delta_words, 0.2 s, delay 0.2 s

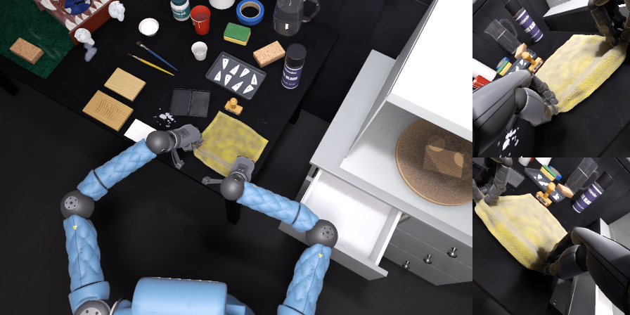R 0 1386 440, 0 100 0, 36 0 93, 0, tips 16 39 124, 24 54 126, 6 54 124, -13 47 121. L -164 1386 543, 0 100 0, -71 0 -71, 0, tips 18 -43 121, 25 -58 125, 6 -55 124, -13 -51 121. Camera 1598, -1 94 34, 100 1 0

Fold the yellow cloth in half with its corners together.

R left 1 up 22 near 1 tipaway 0t506540479i498475487m500489494r500500500 L up 23 tipaway 0t504472485i498523490m500510495r500500500
